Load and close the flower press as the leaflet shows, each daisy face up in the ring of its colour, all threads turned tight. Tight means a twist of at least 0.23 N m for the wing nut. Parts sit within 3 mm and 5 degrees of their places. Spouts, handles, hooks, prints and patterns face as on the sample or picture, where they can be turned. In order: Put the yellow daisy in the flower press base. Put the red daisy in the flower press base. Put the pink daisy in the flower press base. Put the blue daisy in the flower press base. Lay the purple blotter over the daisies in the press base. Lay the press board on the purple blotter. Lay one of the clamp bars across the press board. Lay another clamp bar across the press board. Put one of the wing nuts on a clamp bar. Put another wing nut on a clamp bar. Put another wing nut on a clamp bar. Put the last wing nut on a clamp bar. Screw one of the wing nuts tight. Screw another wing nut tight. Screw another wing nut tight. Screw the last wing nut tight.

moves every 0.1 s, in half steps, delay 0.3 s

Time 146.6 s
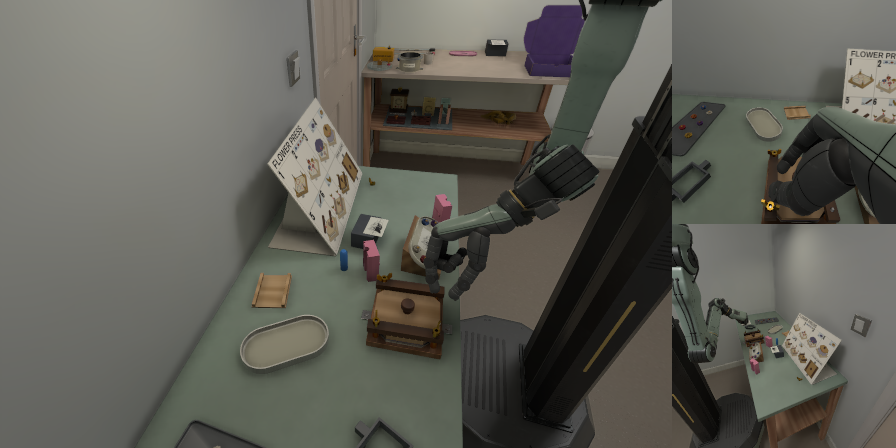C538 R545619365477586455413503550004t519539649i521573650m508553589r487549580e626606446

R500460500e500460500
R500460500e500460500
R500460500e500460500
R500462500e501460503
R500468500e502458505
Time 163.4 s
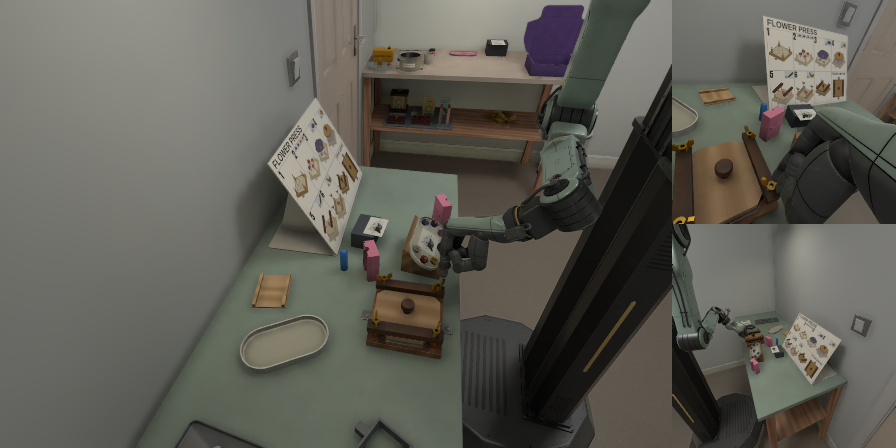C538 R553637389470595486446495584000t527553596i523558649m508552590r487548580e625586450

R495508485522492487500
R496512488516494491500
R499526491510496495500
R500538494
R499528496
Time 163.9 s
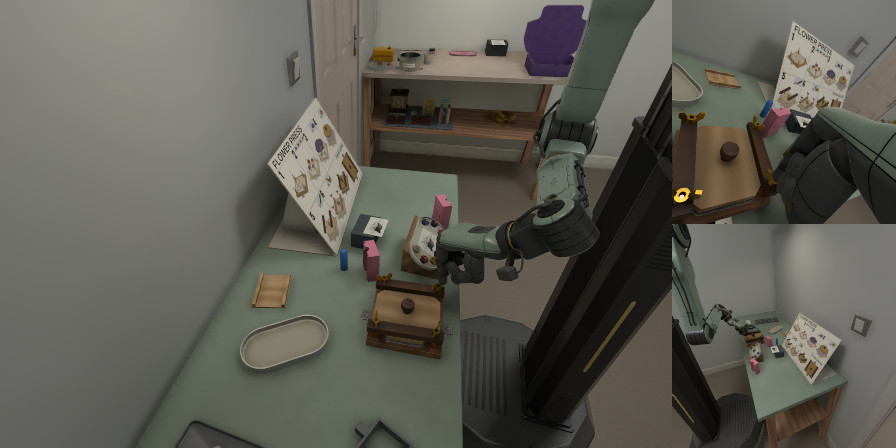C538 R552640386486599508438485577000t527553596i523558649m508552590r487548580e620588437

hold
R500500500
hold
R497500501
R487500502498498499500
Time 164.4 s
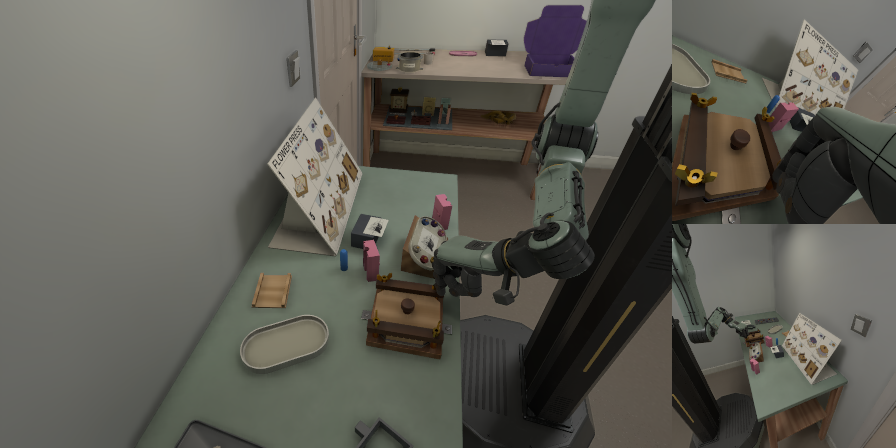C538 R552645384487599510437484576000t527553596i523558649m508552590r487548580e619588436

R475502504498496499500
R473502522500494500500i500499500
R479502539500494500500
R504500546500494500500i500501501
R530500541499494502500
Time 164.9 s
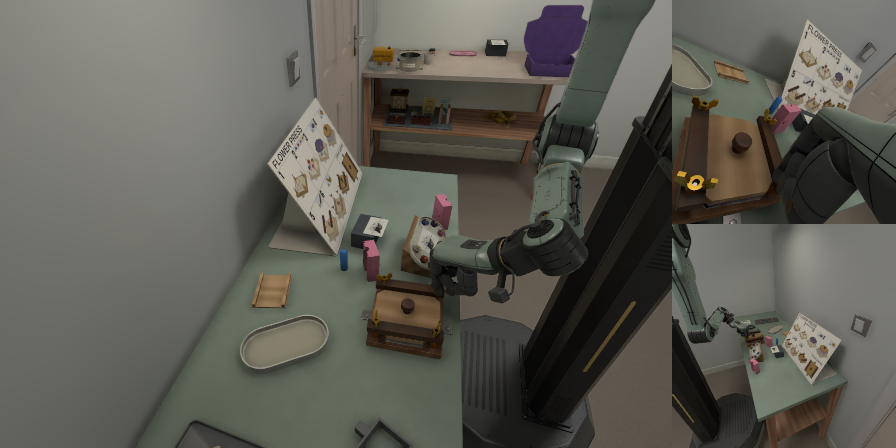C538 R548646385487599509435485575000t527553596i523557649m508552590r487548580e620588436

R545500516501494503500i500503501
R546500489502494501500
R530500464500494500500i499502501
R505502451498494499500i500499500
R477502458501494498500i500498499
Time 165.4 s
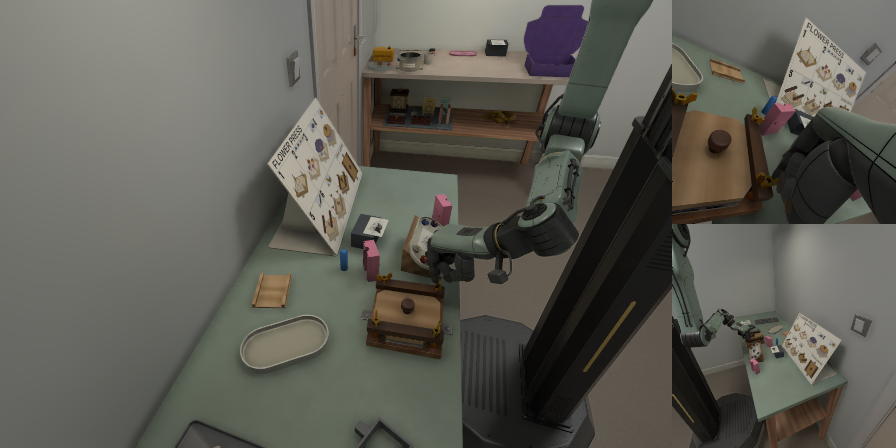C538 R553646393486599509431484571000t527553596i523559649m508552590r487548580e624587446

R456498475501494498500i500496499
R451498506500494500500i500497499
R462500533498494499500i500498499
R489500547498492499500
R516500549499492502500i499502501
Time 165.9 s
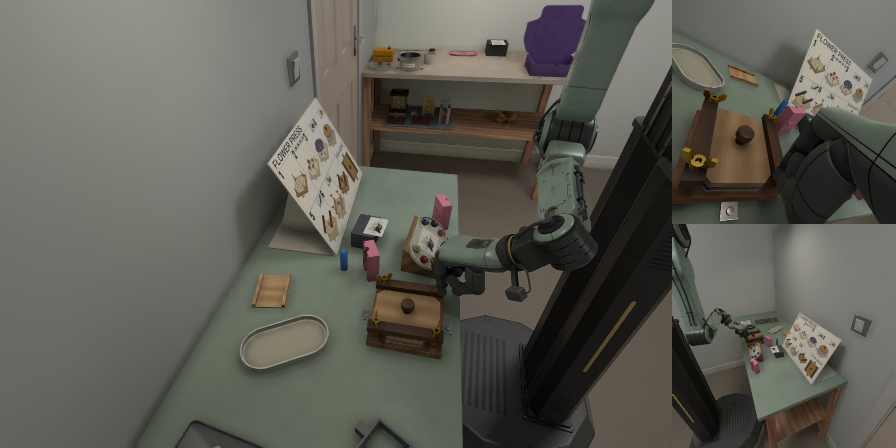C538 R550646384486599508427484567000t527553596i523557649m508552590r487548580e621588440

R540500530501494503500
R549500505501494503500i499503501
R540500478500494500500
R520500456501494498500i500498499
R491500454501494498500i501494498
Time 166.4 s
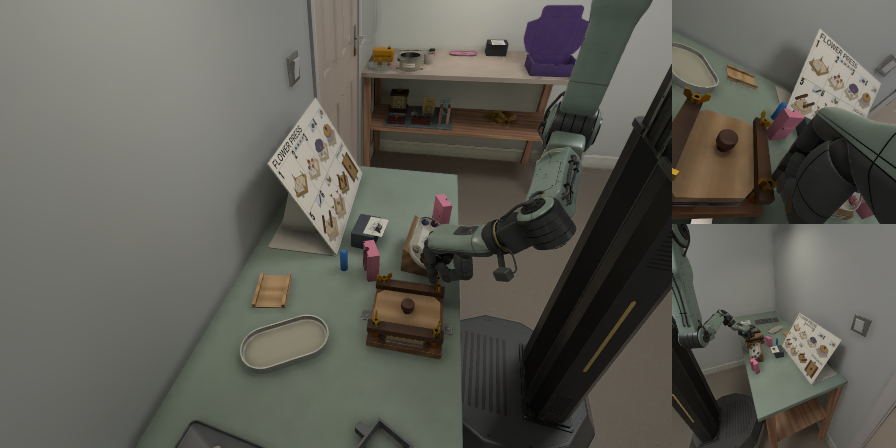C538 R552646393486599507423484562000t527553596i523558649m508552590r487548580e626586450

R466500464498494499500i501494498
R455500490498494499500
R455500518500494500500i500499500
R475500540500494500500
R500500551499494502500
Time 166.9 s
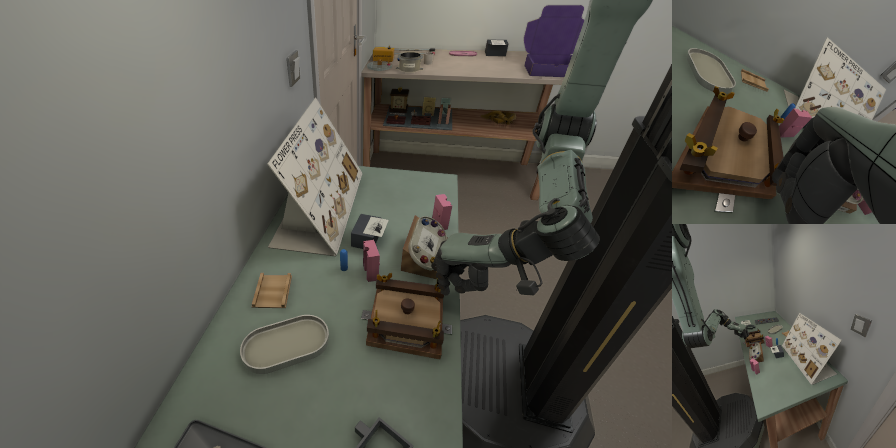C538 R551646384485599506420485557000t527553596i524554647m508552590r487548580e623587444

R527500542499494502500i499502500
R545500523502494501500i499503500
R546500491502492501500
R534500466500492500500i499502500
R508500454500494500500i499503500
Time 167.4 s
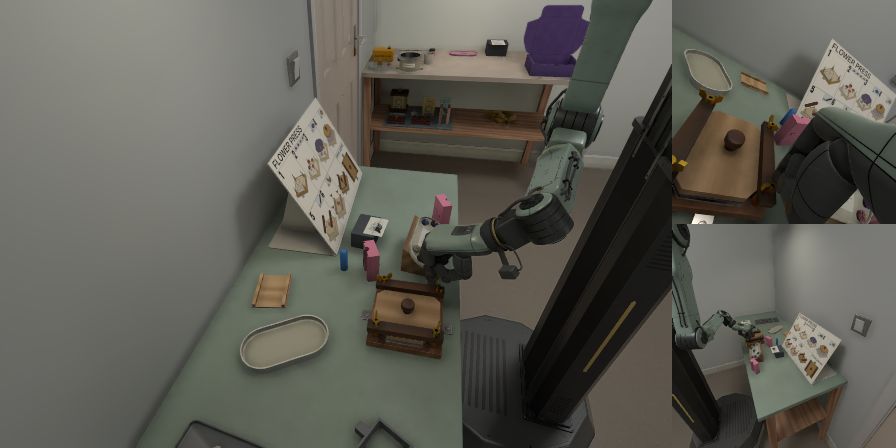C538 R550646394485599505416485553000t527553596i523556648m508552590r487548580e629584453

R480500455501494498500
R460500475499494497500
R452500502498494499500i499503501
R464500529499494502500i499504501
R483500547499494502500i499504501
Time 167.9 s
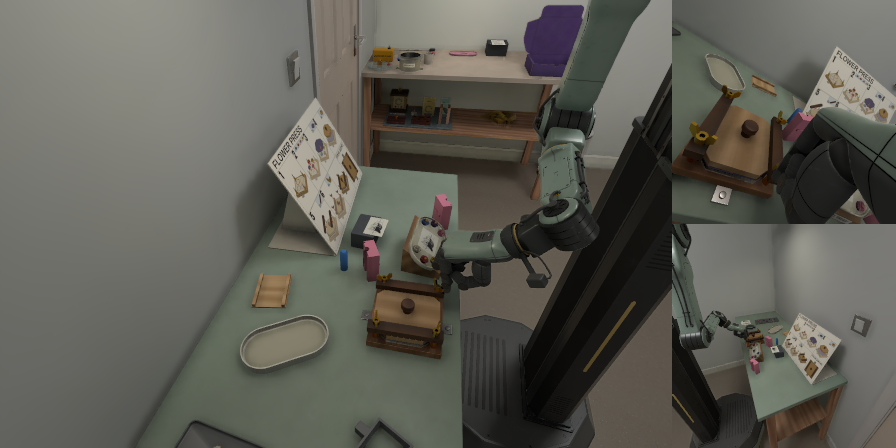C538 R553646385485599505413484547000t527552597i523557649m508552590r487548580e625586449

R513498547500494500500
R536500536500494500500
R546500508499494502500
R543500482499494502500i499503501
R521500461502494501500
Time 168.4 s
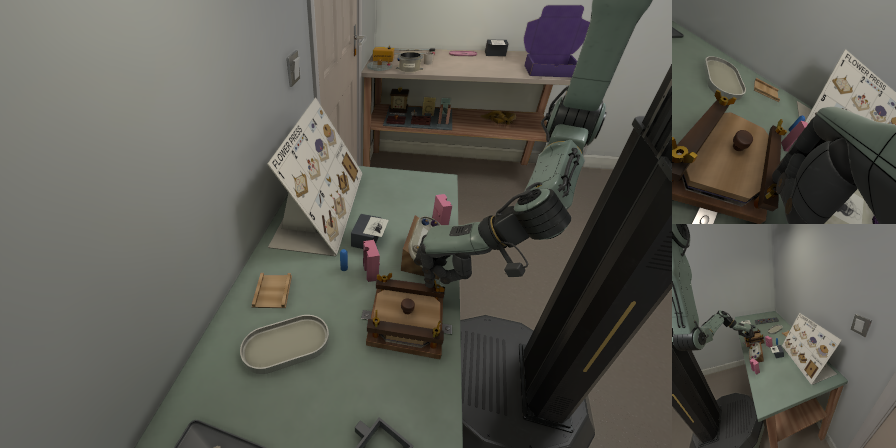C538 R549646393485599503411485542000t527553596i523557649m508552590r487548580e632583456

R496502454501494498500
R477500464501494498500i500499499
R466502481501494498500i500499500
R469500497i500499500
R476500508i499504502
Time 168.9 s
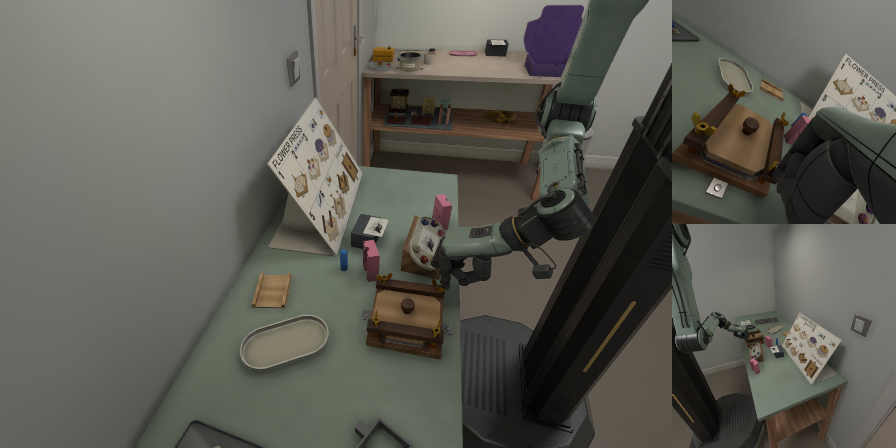C538 R554646386484599502408484537000t527553596i523559650m508552590r487548580e627584455

R481498517499514502500i499503501
R485498522499528502500i499503501
R492500523500534500500i499502501
R499500525502536501500i499505502
R505500527502536501500i499507502
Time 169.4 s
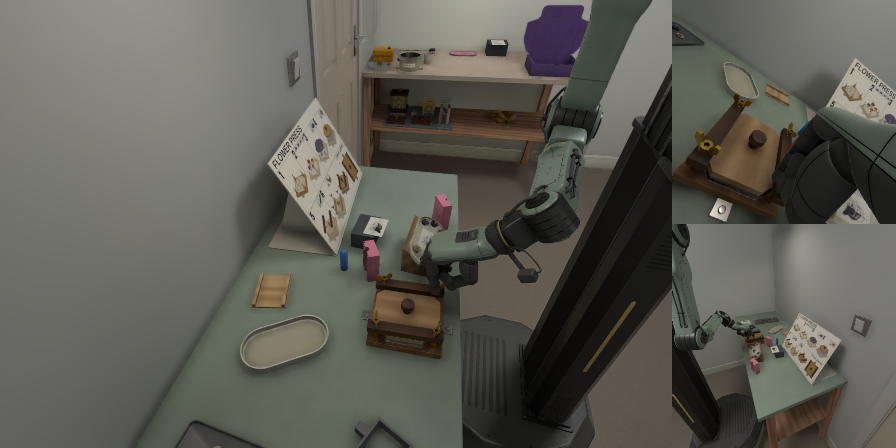C538 R548646387484599503410485541000t527553596i524555648m508552590r487548580e628585450

R511500528503536499500i498508503
R514500526503536499500i498510503
R516500527503534499500
R516500525503522497500i498511503
Ri497513504
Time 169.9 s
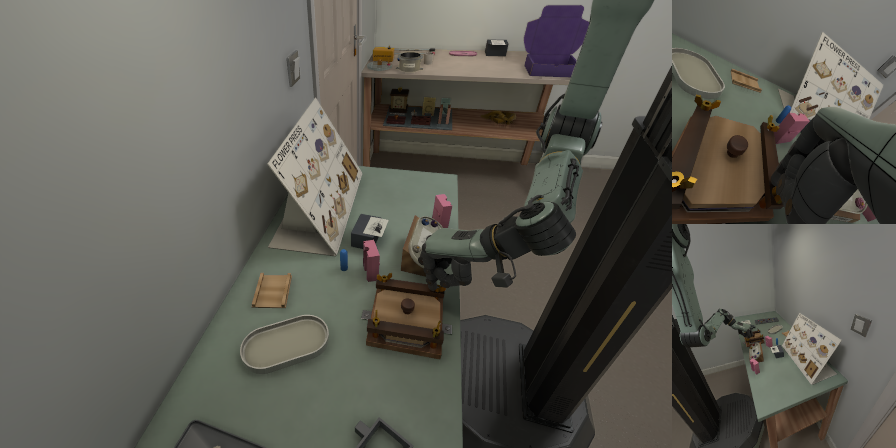C538 R547646390486599507428485568000t527552597i524552647m508552590r487548580e624587442

Ri497514504
Ri497515504
Ri497513504
hold
R510500519i497514504
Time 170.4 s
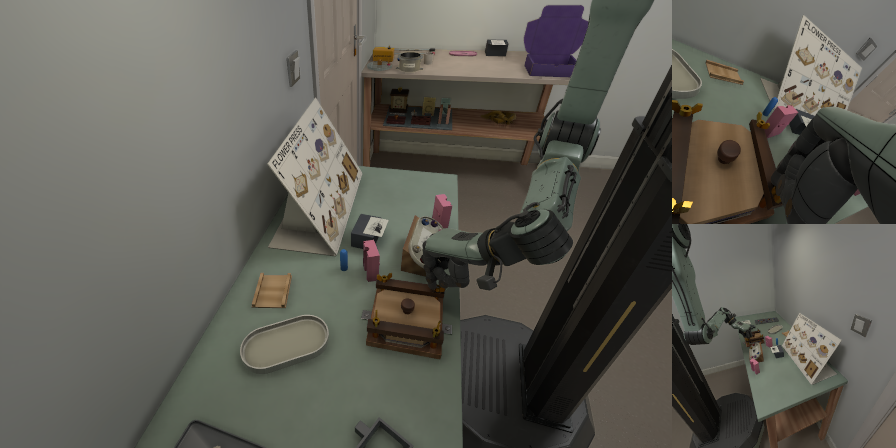C538 R547646390487599508437485576000t527551597i524552647m508552590r487548580e622588439

R506500513i496517504
R501498504i496518505
R498492499
R497474497i496517504
R491460497
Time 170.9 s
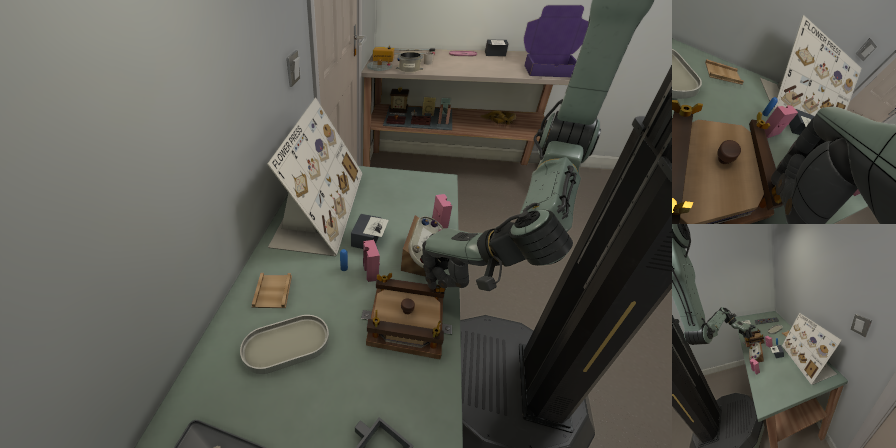C538 R547646390487599509437485576000t527552597i524554648m508552590r487548580e621588438

R461470501i498506501
R428490506i501494498
R404504508i501491498
R397512507i501493498
R423526508
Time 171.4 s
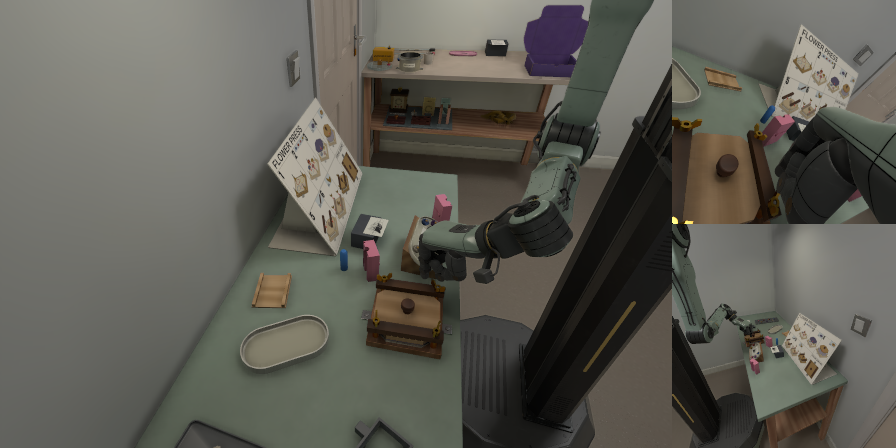C538 R541639390488599510437485576000t527553596i522567651m508552590r487548580e619588433

R457534506
R485524501
R498508499
hold
hold
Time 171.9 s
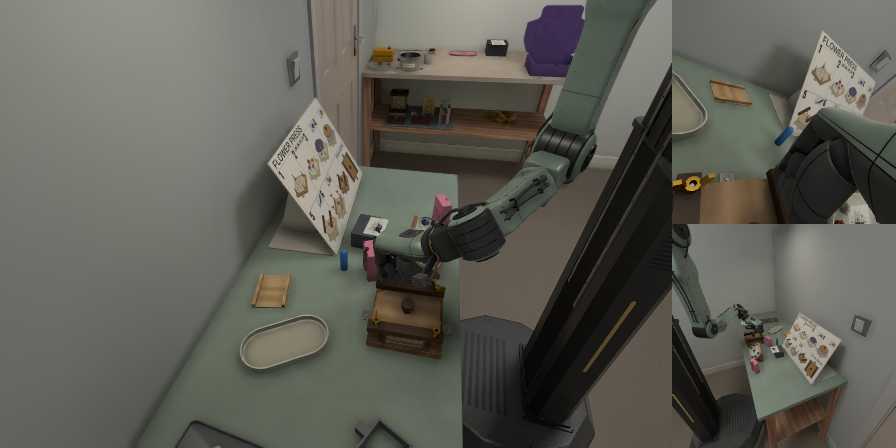C538 R522645392489599510437485576000t527553596i523558649m508552590r487548580e612588425

R487502506499498502500
R477504515
R484502532500498500500
R499500544500496500500i500499500
R522500540
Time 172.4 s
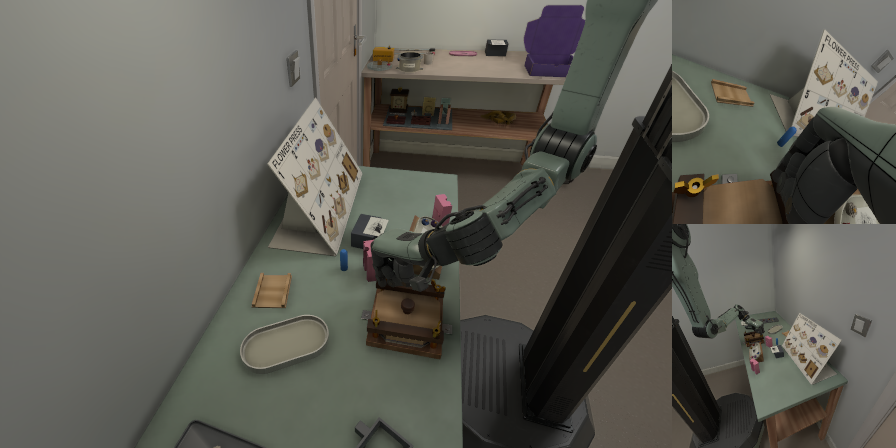C538 R520646392487599510437485576000t527553596i523557649m508552590r487548580e612588425

R542498524499496502500i500501501
R546500496i500502501
R537502469502498501500
R511500453502496501500
R483500453
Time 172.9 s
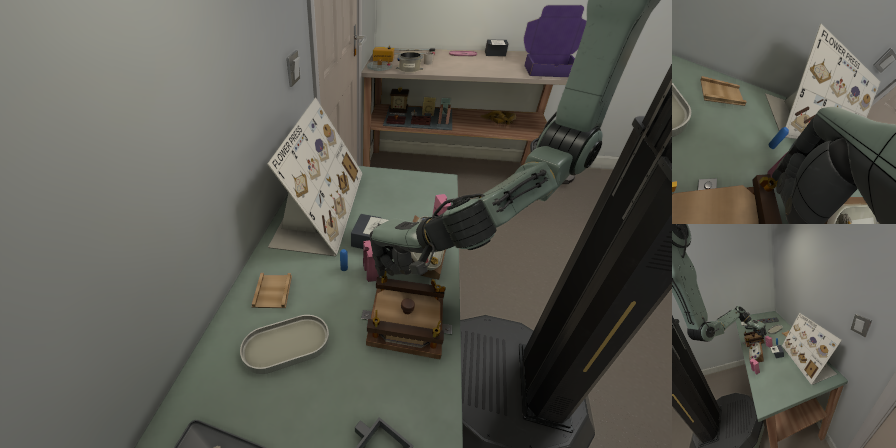C538 R525646400487599509434485574000t527553596i523557649m508552590r487548580e620588432

R460500470499498497500i500498499
R450500497499496497500i500498499
R461500526
R481498546499496502500i499502501
R510498548499496502500
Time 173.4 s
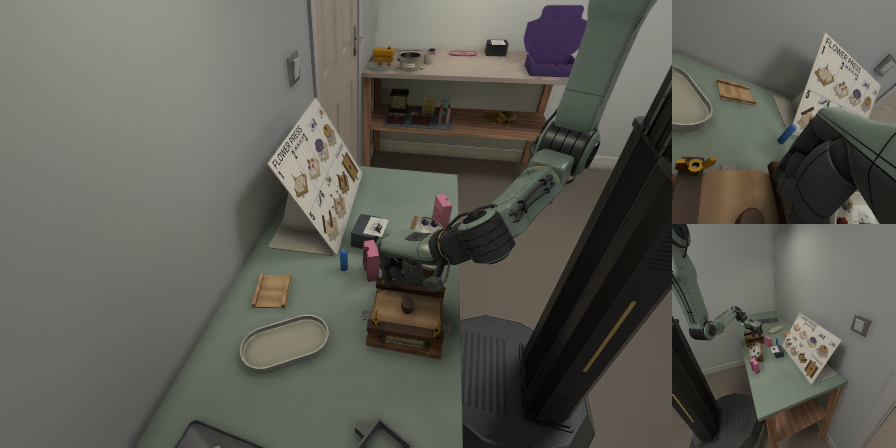C538 R522646391487599509432484572000t527553596i523557648m508552590r487548580e614589427

R536500536
R546500508500498500500i500501500
R545500482500496500500
R524502462
R499500451500498500500
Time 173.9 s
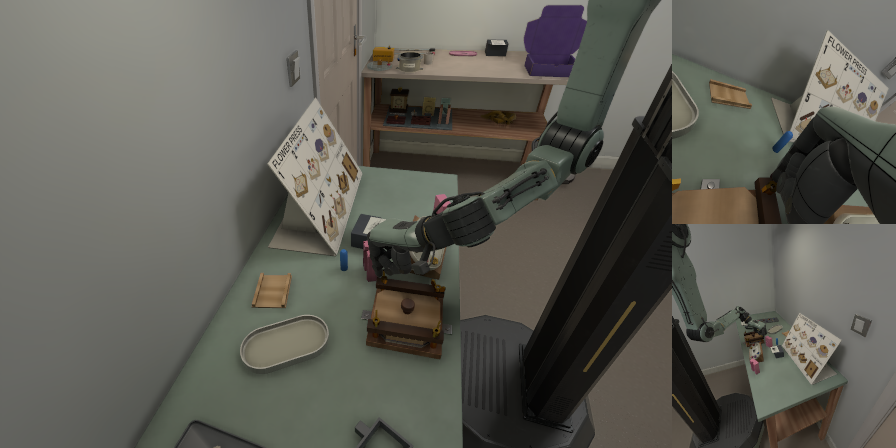C538 R523646400486599508430485570000t527553596i523558649m508552590r487548580e621588433

R472500460500496500500i500496499
R454500481500496500500
R454500511
R466498534500496500500i500501500
R495500549500496500500
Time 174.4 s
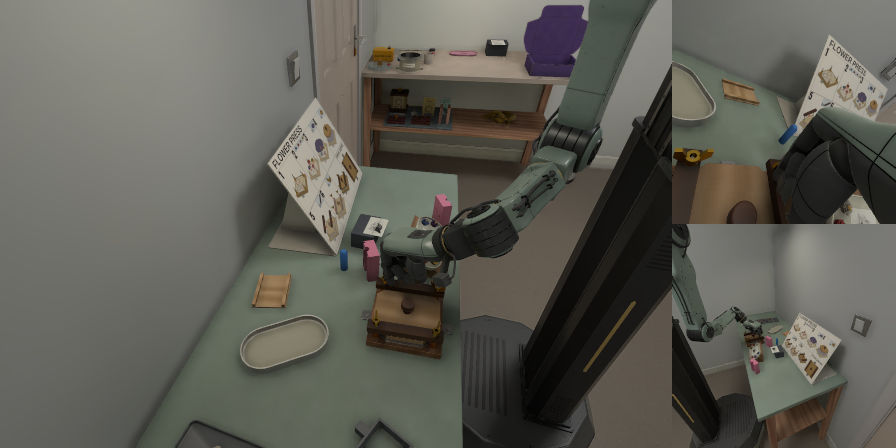C538 R524646391485599508428484568000t527553596i523557649m508552590r487548580e617589429

R521500546500496500500
R542500524i499502500
R549500499499498502500
R536500473500496500500i499503501
R516500455i499503501
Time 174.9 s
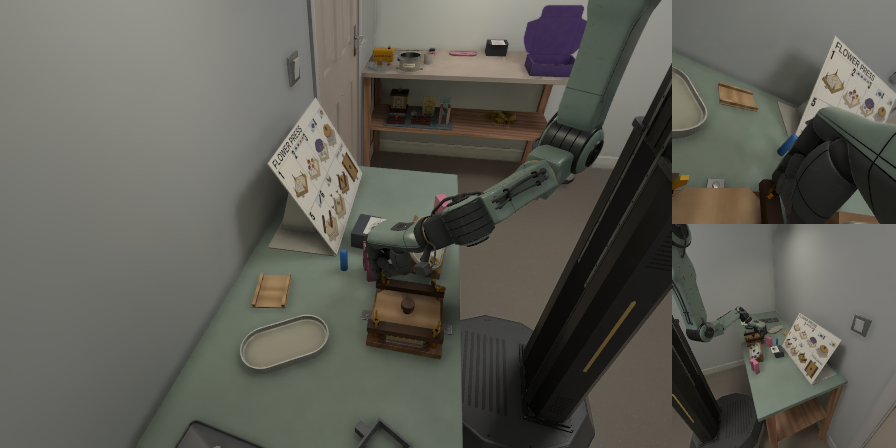C538 R521646400486599508426485565000t527552597i524556648m508552590r487548580e622588434

R487500455500498500500
R463500467500496500500
R451500493
R456500522500496500500i500501500
R480500544i500501500
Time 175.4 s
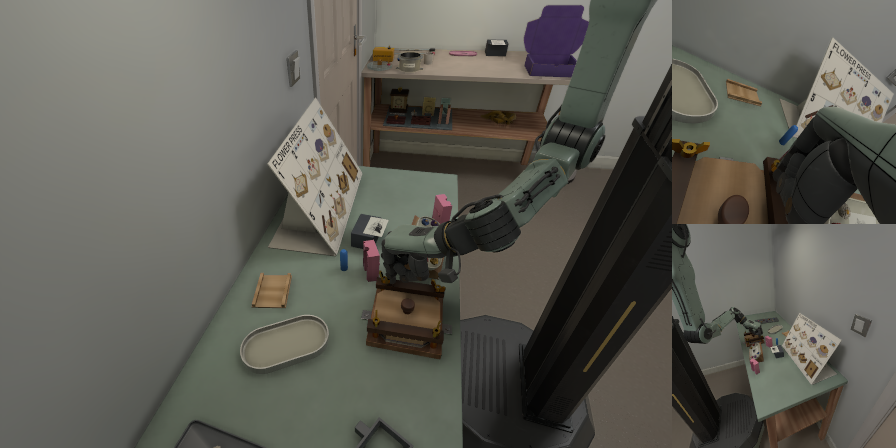C538 R525646392485599507425484564000t527553596i523558649m508552590r487548580e619588432

R507498551500498500500i500501500
R533498538500496500500
R548500515i499503501
R545502487500498500500i499504501
R530502464500496500500i499503501
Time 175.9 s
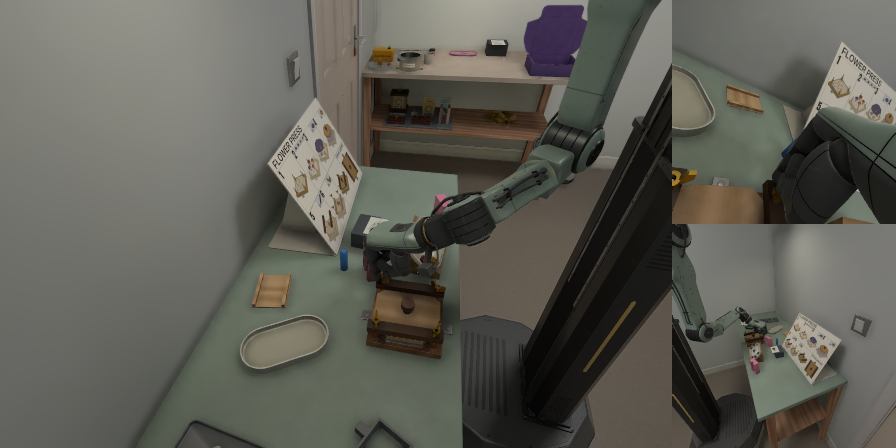C538 R520646399486599507422485561000t527552597i523556648m508552590r487548580e623588434

R501500456i500501500
R475500457500498500500
R463498474500496500500i500499500
R463500497i499503501
R472500513498498499500i499503501
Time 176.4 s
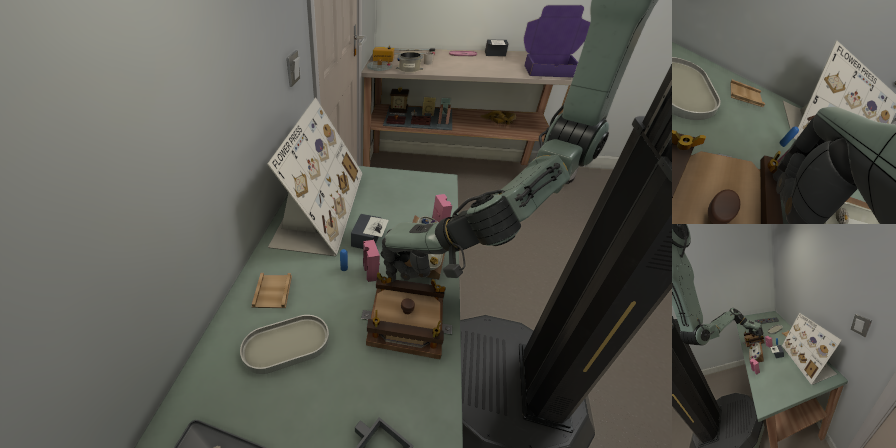C538 R526646394485599507421484559000t527553596i523559649m508552590r487548580e622588434

R482500519498502499500i500501500
R492498523499514502500
R497498525501528503500i500501500
R504500525500534500500i499504501
R511500523501534498500i499505502
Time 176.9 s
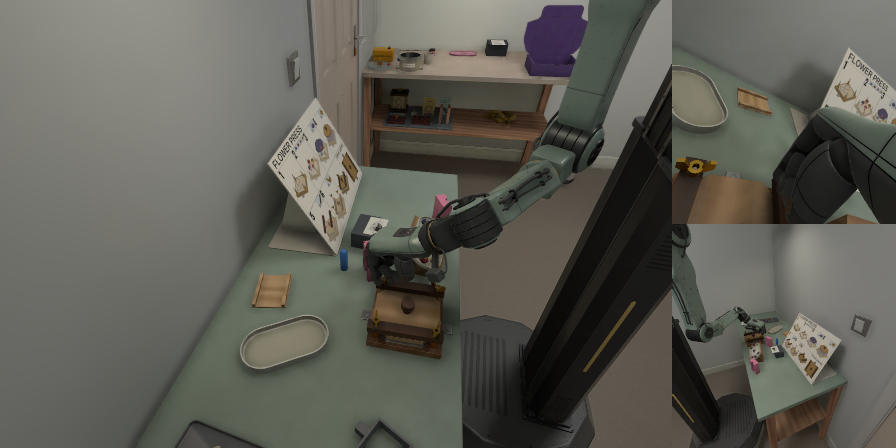C538 R519646394486599506421485559000t527553596i523558649m508552590r487548580e619588431

R518498521503534499500
R523500519503536499500i498507502
R525500518501536498500i499505501
R529500515501534496500
R529500515503522497500i498508503
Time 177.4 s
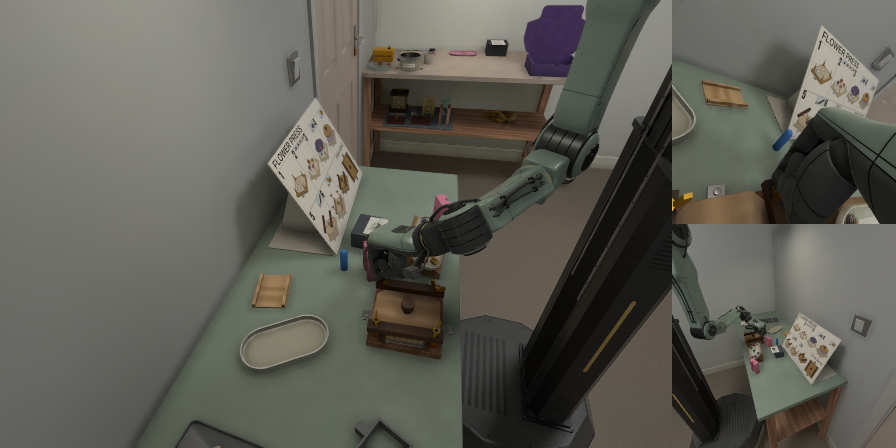C538 R520646398487599510442484580000t527553596i524554648m508552590r487548580e613589426

Ri499502501
Ri498506502
Ri498503501
Ri498503501
Ri500498499
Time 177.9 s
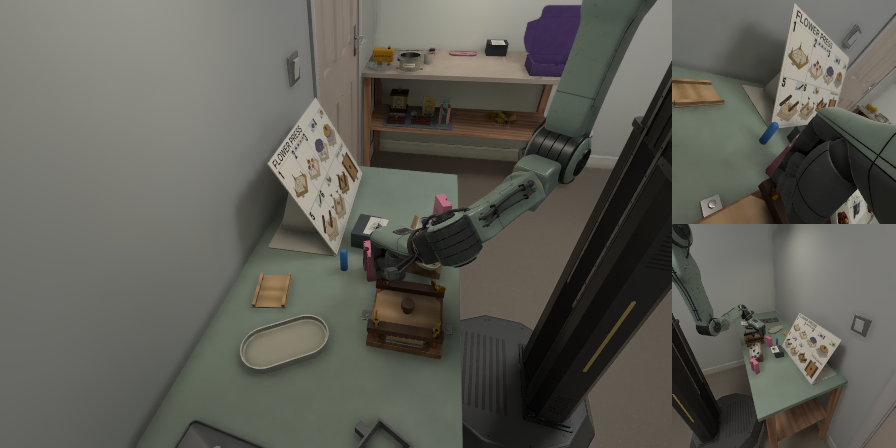C538 R520646398488599512459484590000t527553596i524555647m508552590r487548580e609588423

R522500515i499500500
R516500510i499500500
R509498505i500499500
R500494500i500498499
R494484498i500497499
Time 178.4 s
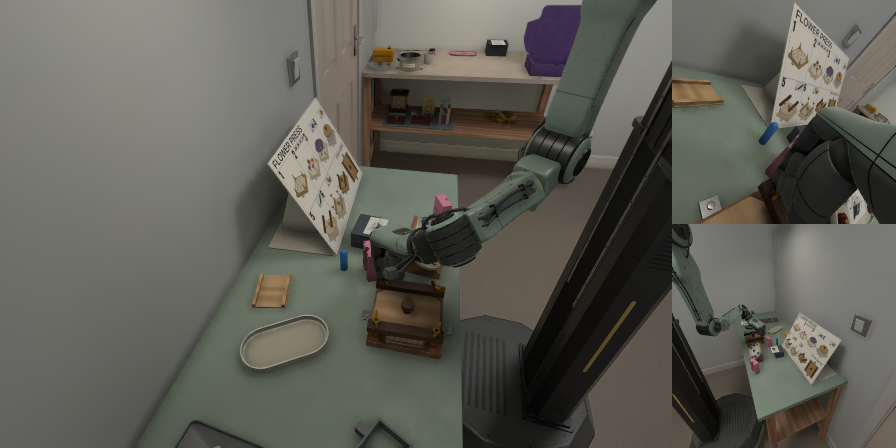C538 R520646398489599512459484590000t527553596i524553646m508552590r487548580e608588422

R495464496i501495498
R497458480500496500500
R499478449500488500500i499504502
R501496422500480500500i498508503
R503504405500474500500i499507503
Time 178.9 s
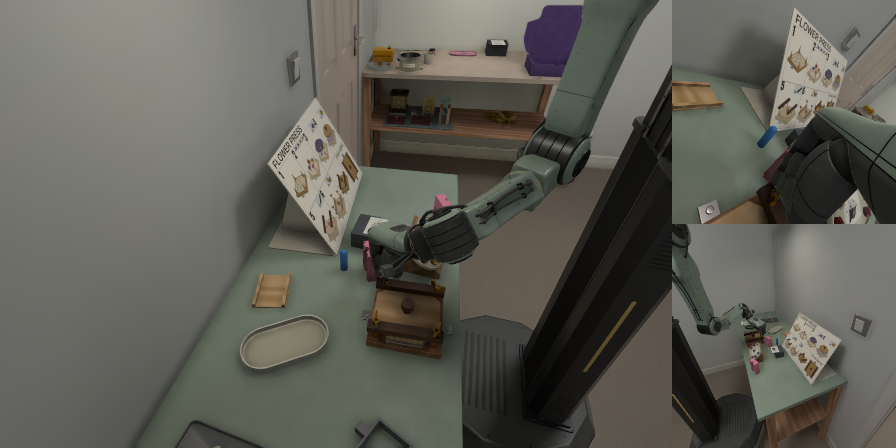C538 R519641398490599513459484590000t527553596i525550645m508552590r487548580e607588420

R504504401498474499500
R504508408498476499500i500499500
R501518426498482499500i500501500
R502530454i500501500
R501530475
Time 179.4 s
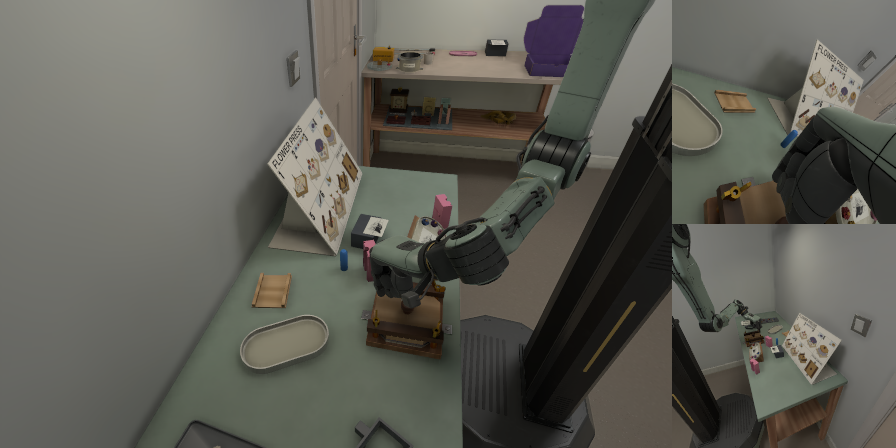C538 R520640375487599511442484580000t527553596i523557649m508552590r487548580e603586412

R501516492
Ri499502501
hold
R500500500
R496500494500496500500i500501500
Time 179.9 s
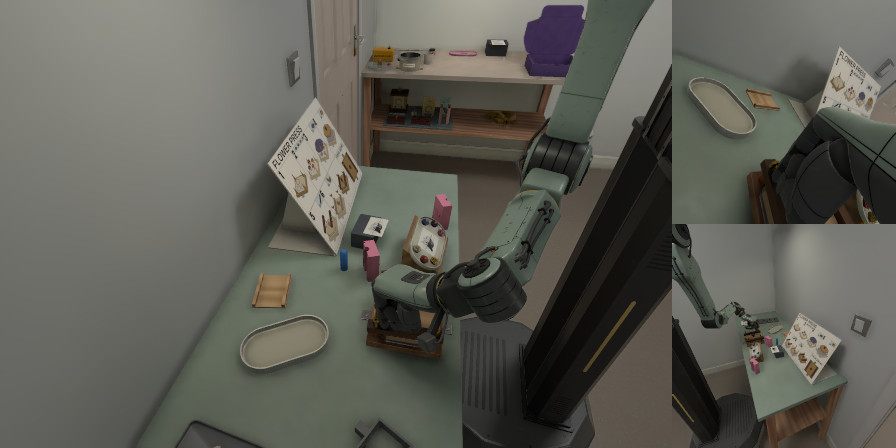C538 R520646365487599510438484576000t527552597i524556649m508552590r487548580e601586408

R487502484500492500500
R475502487500488500500
R462500499500488500500
R460498517500488500500
R475498540500488500500i499503501
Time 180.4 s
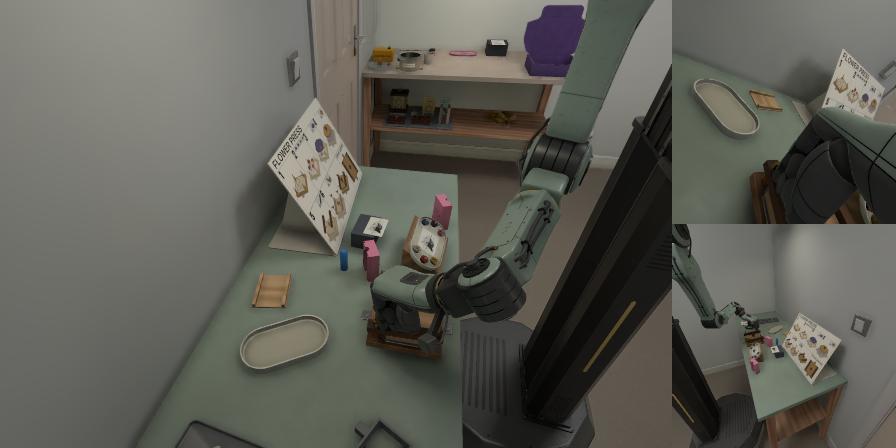C538 R518646363487599509434484574000t527553597i523556649m508552590r487548580e600585407

R501500549500488500500
R529500543499488502500
R544500520499488502500
R548500490502486501500
R531502467502488501500
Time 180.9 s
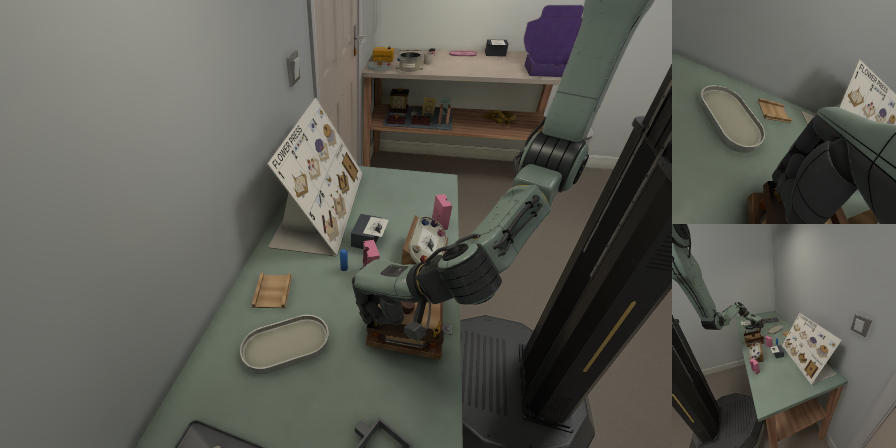C538 R513646371486599507426485566000t527553596i523557649m508552590r487548580e604587416

R506502453500488500500
R480500456498488499500i500499500
R456498474498486499500i500499500
R452500502500488500500i500499500
R463500531500488500500
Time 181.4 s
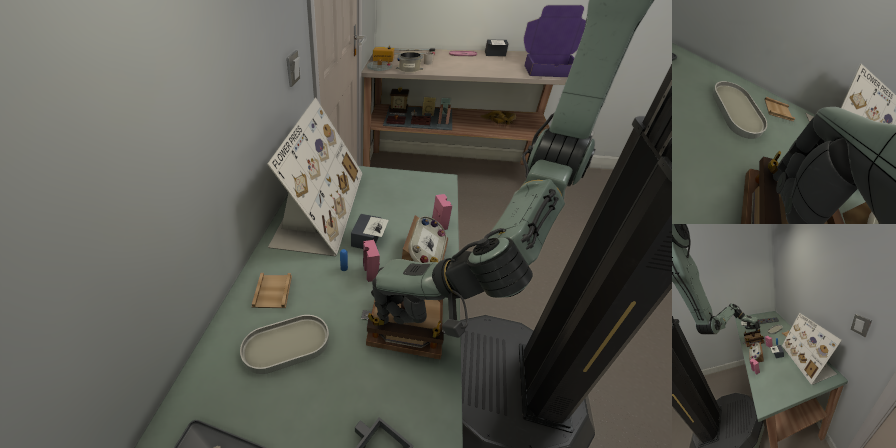C538 R520646365485599506419484556000t527553596i523559649m508552590r487548580e606587416

R485500548500488500500
R514498550500488500500
R536498535499488502500i500501500
R549500507499488502500
R544502480500488500500i500499500
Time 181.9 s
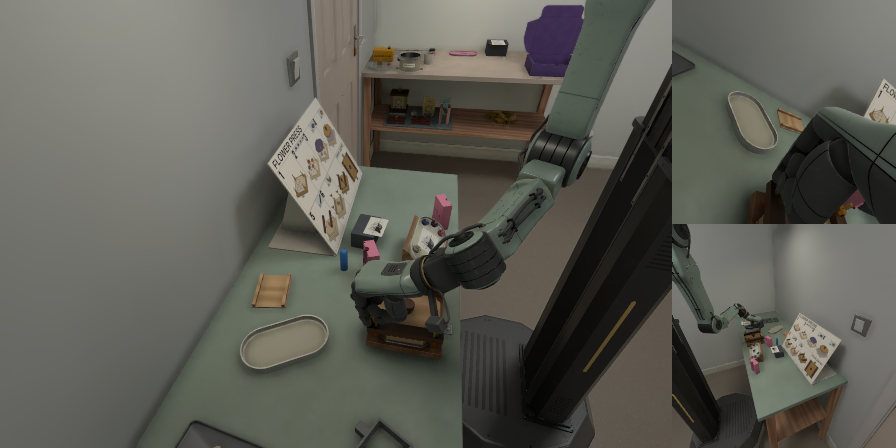C538 R512646370485599504413485546000t527553596i523556648m508552590r487548580e609588421

R521502459500486500500i500499500
R494500453500486500500i500497499
R467500462500488500500i500498499
R454500485500488500500
R456500516498488499500
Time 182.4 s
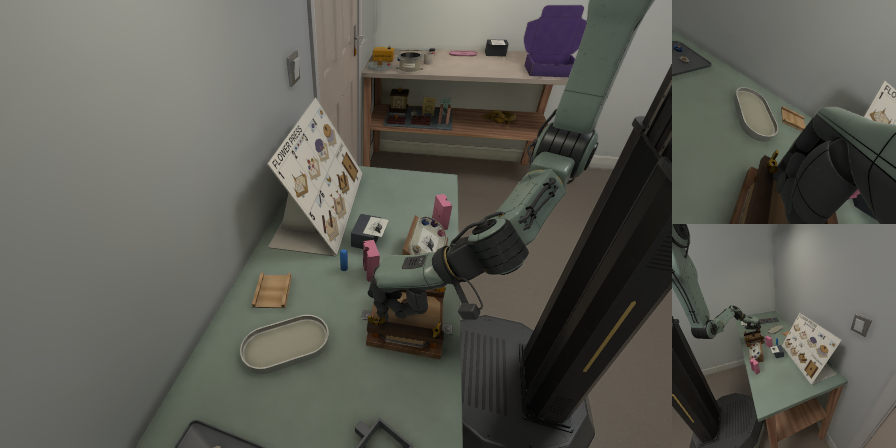C538 R520646367484599502408484535000t527553596i523559649m508552590r487548580e613588425

R471498538498488499500i499503501
R497498550500488500500i499504501
R524500545499488502500
R542500524499488502500i500501500
R546500496500488500500i499505502
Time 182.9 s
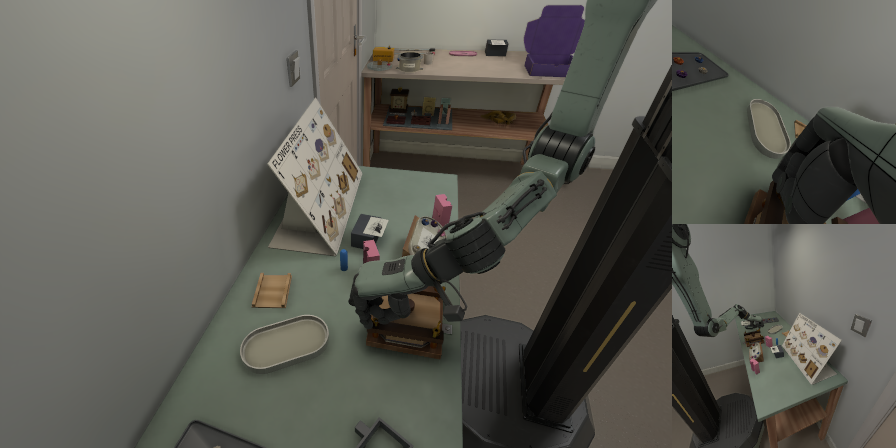C538 R511646368484599500404485524000t527553596i523557648m508552590r487548580e613589426

R535502468500488500500i500497499
R510502455500488500500i501495499
R481500453500486500500i501494498
R460500469500486500500i501497499
R452500497501488498500i500498499
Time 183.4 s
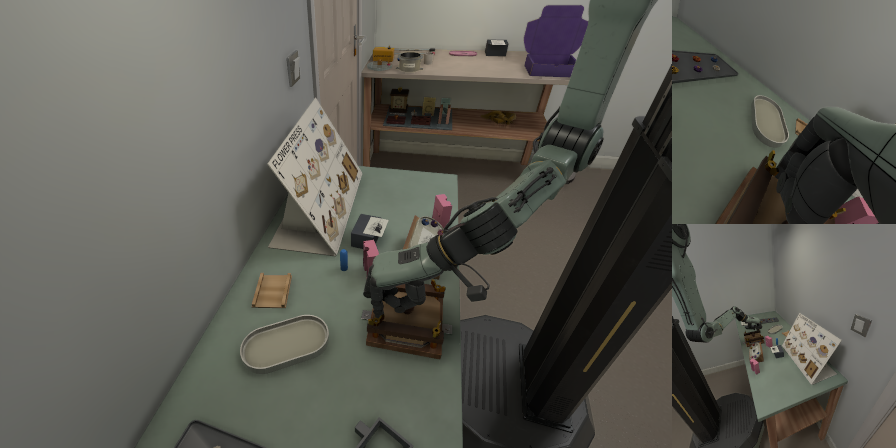C538 R521646369484599499402484513000t527553596i523561650m508552590r487548580e619588432

R459498525498488499500i500501500
R481498546497488501500
R509500550499488502500i500501500
R534500536500488500500i500502500
R545500512500488500500i499502500
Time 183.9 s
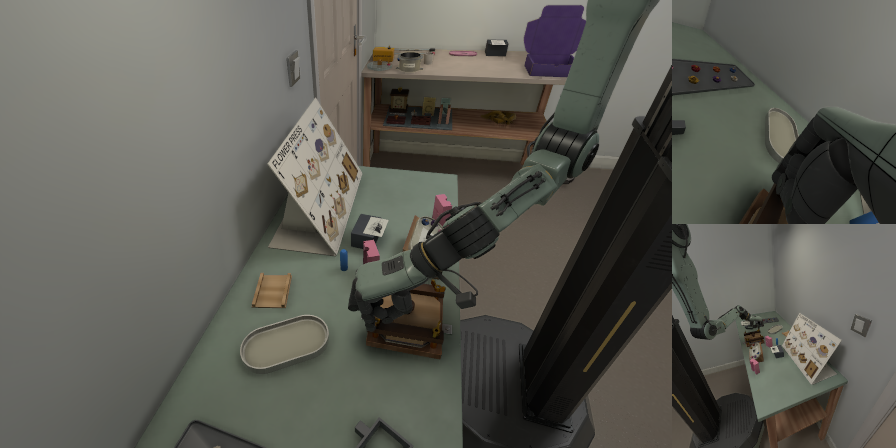C538 R511646367485599496401485501000t527552597i524555648m508552590r487548580e617589429

R542502483500488500500i499502501
R526502465500486500500i499503501
R504500461500486500500
R488500468500490500500
R480500480
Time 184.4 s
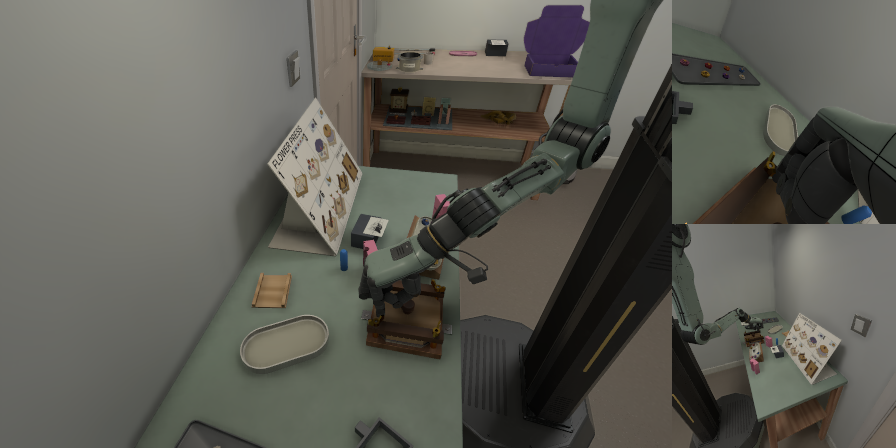C538 R520646370485599494402484489000t527552597i523557649m508552590r487548580e624588435

R476498489500506500500
R472500496500520500500
R473500503500530500500
R473498509500534500500
R477498515500536500500i499506502
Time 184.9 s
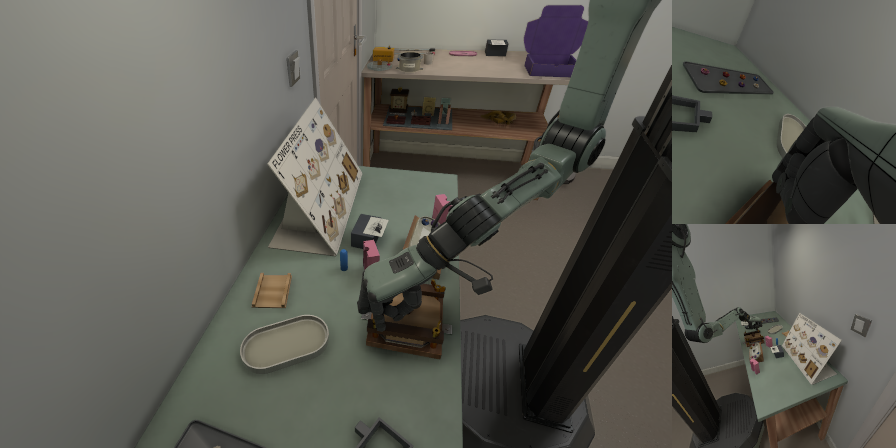C538 R516646364485599495402484487000t527553596i523556648m508552590r487548580e618588431

R480498520500536500500
R483498524502536501500i498509503
R486498527502536501500
R490498526502530501500i497513504
R491498524502516501500i498512505
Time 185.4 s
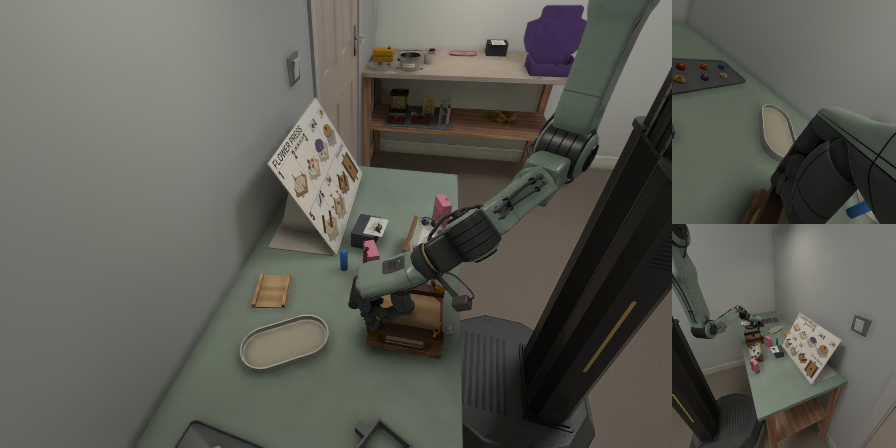C538 R512646366484599498403485518000t527552597i525549646m508552590r487548580e612588425

R494498523502506501500i497515505
Rt500502499i497517506
Rt500502499i496520507
R498498516i495524509
R503498510i495525509
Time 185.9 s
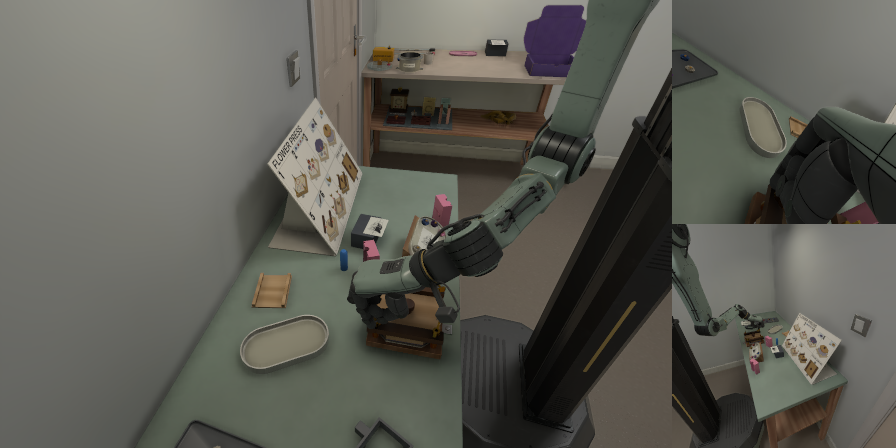C538 R510646367484599501407484534000t527552597i525545643m508552590r487548580e609588422

R508498501i495527509
R508496496
R506486496i496521505
R503466497i497519503
R509450499
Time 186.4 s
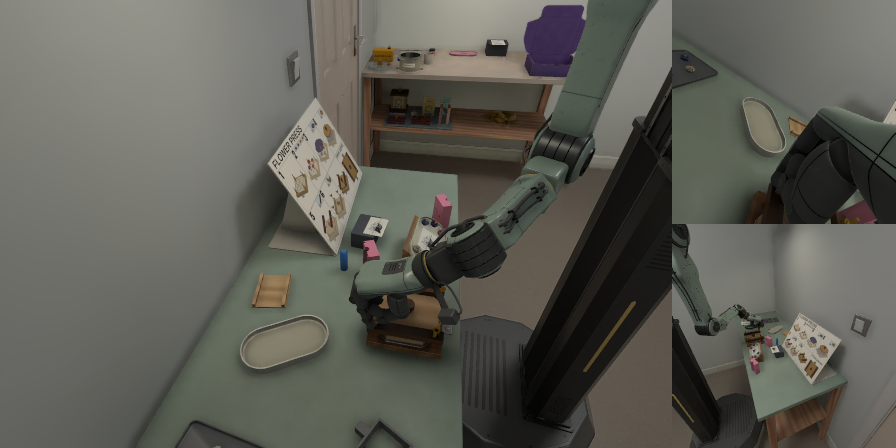C538 R512645365484599502407484534000t527553596i523556648m508552590r487548580e609588421

R523442496i499500500
R544450490i501491498
R572470484i502489497
R592492480i502490497
R599508481
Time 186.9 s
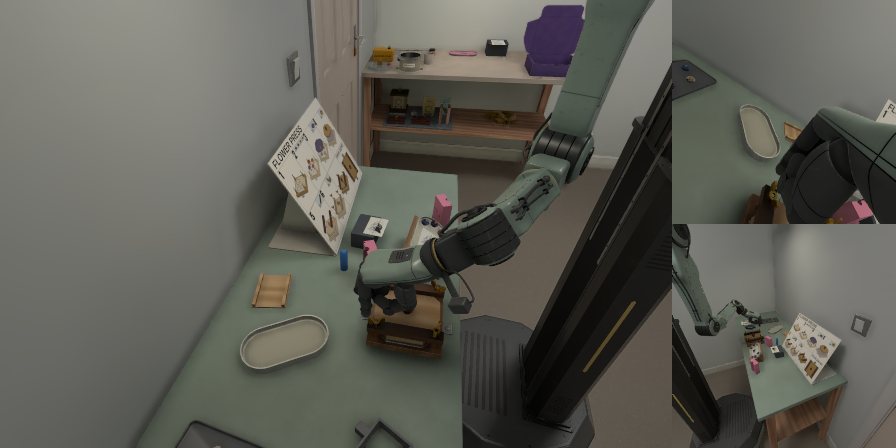C538 R516634364484599502408484535000t527553596i521569652m508552590r487548580e611588423

R593524485i500497499
R582544485i500499500
R562556488
R534556493
R514544497
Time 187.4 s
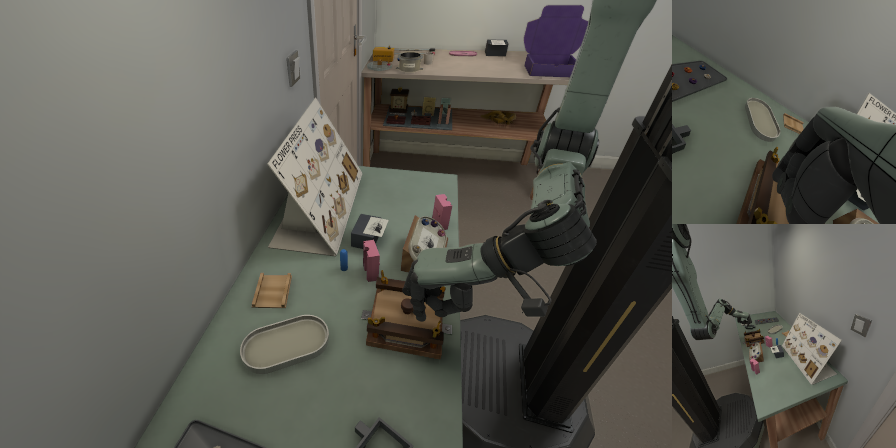C538 R540635359483599502408483534000t527553596i523557649m508552590r487548580e616589430

R504522499
hold
hold
R487500495
R473502492501498498500
